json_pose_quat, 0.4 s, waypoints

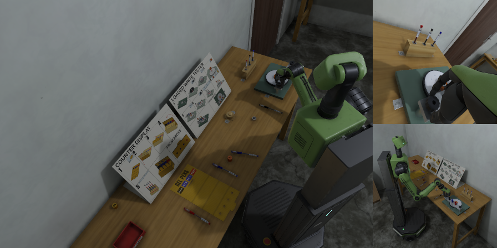R 539 -241 97, 0 1 -100, 94 -33 0, 16, tips 5 26 125, 24 69 126, 6 45 69, -10 42 62. Base. Camera -310 624 1294, 58 -17 -80, -42 -90 -11
{"arm": {"position": [0.539, -0.241, 0.097], "rotation": [0.003, -0.816, -0.578, -0.002], "gripper": 0.016, "thumb": [0.005, 0.026, 0.125], "index": [0.024, 0.069, 0.126], "middle": [0.006, 0.045, 0.069], "ring": [-0.010, 0.042, 0.062]}, "base": [0.000, 0.000, 0.000]}

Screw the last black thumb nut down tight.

{"arm": {"position": [0.539, -0.241, 0.098], "rotation": [0.003, -0.820, -0.572, -0.003], "gripper": 0.000, "thumb": [0.006, 0.043, 0.124], "index": [0.026, 0.052, 0.123], "middle": [0.006, 0.045, 0.068], "ring": [-0.010, 0.042, 0.061]}}
